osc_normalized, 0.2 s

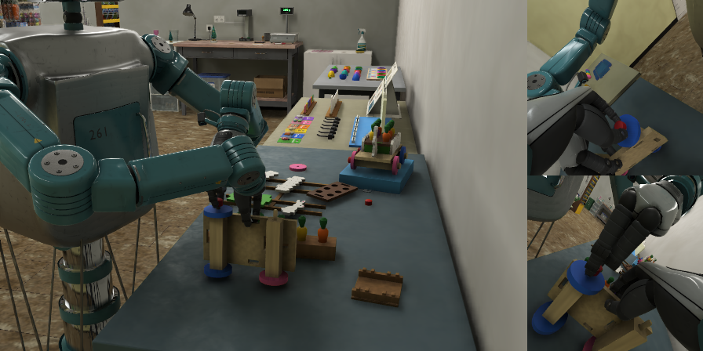R 438 41 975, -8 19 -98, -25 95 21, 5, tips 17 41 122, 23 62 126, 6 59 125. L 380 14 1020, 3 -5 -100, -22 97 -6, 6, tips 16 -32 124, 16 -61 125, 7 -45 62. Base. Camera 909 -825 1403, -43 85 -32, 89 45 0

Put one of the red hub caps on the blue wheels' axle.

[0.000, 0.000, 0.000, 0.000, 0.000, 0.000, 1.00, 0.000, 0.000, 0.000, 0.000, 0.000, 0.000, 0.000, 0.000, 0.000, 0.000, 0.000, -0.016, 0.000, 0.000, 0.000, 1.00, 0.000, 0.000, 0.000, 0.000, 0.000, 0.000, 0.000, 0.000, 0.000, 0.000, 0.000, 0.000]
